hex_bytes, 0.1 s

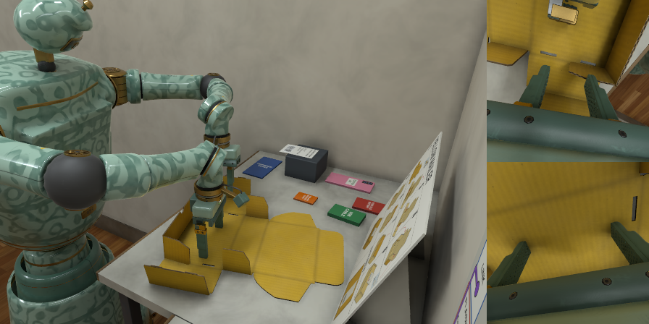R -75 540 696, 0 100 0, -24 0 -97, 110. L -61 477 830, 3 100 -9, -97 5 24, 48. Base. Camera 1335, 0 43 90, 100 -1 0

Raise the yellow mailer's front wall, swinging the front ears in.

8008008008008008000048017EB81F7EA7FF801AB8800800800
